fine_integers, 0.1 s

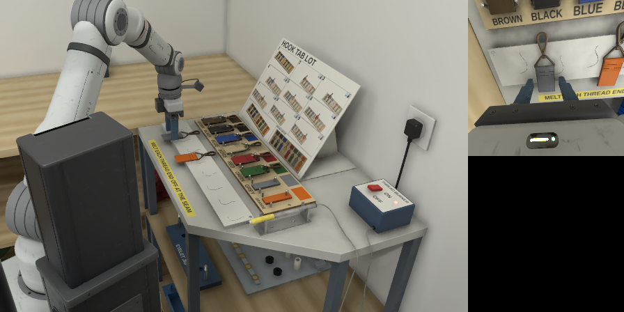R 337 -503 833, 0 1 -100, -93 36 0, 52. Base. Camera -694 226 1533, 61 -59 -53, -68 -73 3
33744,-50334,83287,-17738,25852,135,5193,0,0,0

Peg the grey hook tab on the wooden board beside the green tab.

33761,-50333,82467,-17672,26001,161,5193,1,-2,3
